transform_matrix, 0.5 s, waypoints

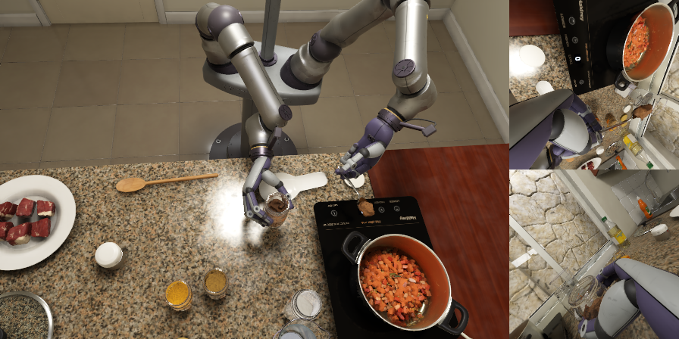R 705 157 131, 63 75 -22, 77 -64 3, 53, tips 16 14 137, 25 83 138, 5 85 138, -15 89 134. L 613 286 244, 75 -66 5, -14 -8 99, 0, tips 16 -45 136, 23 -59 137, 6 -59 138, -11 -28 71. Camera 1029 120 945, -47 -5 -88, -21 98 6
right matrix: 0.115 0.771 0.626 0.705 0.191 -0.636 0.748 0.157 0.975 0.034 -0.221 0.131; gripper: 0.053; thumb: 0.016 0.014 0.137; index: 0.025 0.083 0.138; middle: 0.005 0.085 0.138; ring: -0.015 0.089 0.134
left matrix: 0.650 -0.138 0.748 0.613 0.746 -0.077 -0.662 0.286 0.149 0.987 0.053 0.244; gripper: 0.000; thumb: 0.016 -0.045 0.136; index: 0.023 -0.059 0.137; middle: 0.006 -0.059 0.138; ring: -0.011 -0.028 0.071

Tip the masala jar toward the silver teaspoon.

right matrix: 0.155 0.755 0.637 0.732 0.179 -0.655 0.734 0.189 0.972 0.001 -0.237 0.062; gripper: 0.038; thumb: 0.018 0.032 0.135; index: 0.024 0.073 0.136; middle: 0.005 0.079 0.136; ring: -0.015 0.088 0.134
left matrix: 0.479 -0.117 0.870 0.671 0.866 -0.103 -0.490 0.340 0.147 0.988 0.053 0.222; thumb: 0.016 -0.054 0.133; index: 0.022 -0.052 0.134; middle: 0.005 -0.057 0.136
